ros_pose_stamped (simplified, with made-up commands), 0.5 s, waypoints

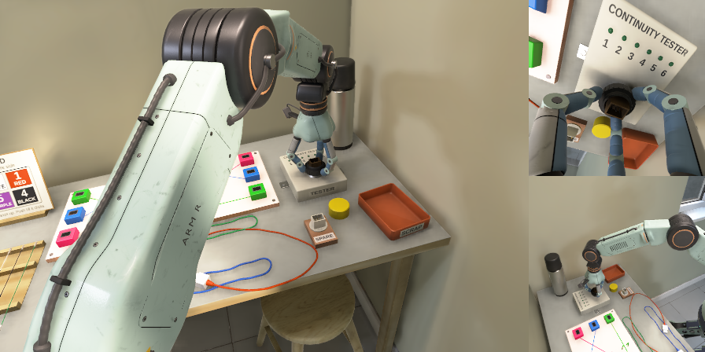R 605 48 64, -1 0 -100, 59 -80 -1, 44, tips 0 -30 146, 25 17 146, -27 14 146. Base. Camera -18 -203 554, 67 43 -60, 46 -88 -12
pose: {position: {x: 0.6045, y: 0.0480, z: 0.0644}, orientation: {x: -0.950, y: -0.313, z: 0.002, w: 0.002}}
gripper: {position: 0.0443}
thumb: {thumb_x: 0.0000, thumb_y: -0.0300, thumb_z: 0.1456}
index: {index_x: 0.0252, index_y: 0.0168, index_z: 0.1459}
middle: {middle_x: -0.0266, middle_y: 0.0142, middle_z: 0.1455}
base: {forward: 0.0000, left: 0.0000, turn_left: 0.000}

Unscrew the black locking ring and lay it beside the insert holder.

pose: {position: {x: 0.6045, y: 0.0480, z: 0.0665}, orientation: {x: -0.644, y: -0.765, z: 0.001, w: 0.002}}
gripper: {position: 0.0297}
thumb: {thumb_x: 0.0000, thumb_y: 0.0025, thumb_z: 0.1290}
index: {index_x: -0.0132, index_y: -0.0079, index_z: 0.1182}
middle: {middle_x: 0.0114, middle_y: -0.0059, middle_z: 0.1205}
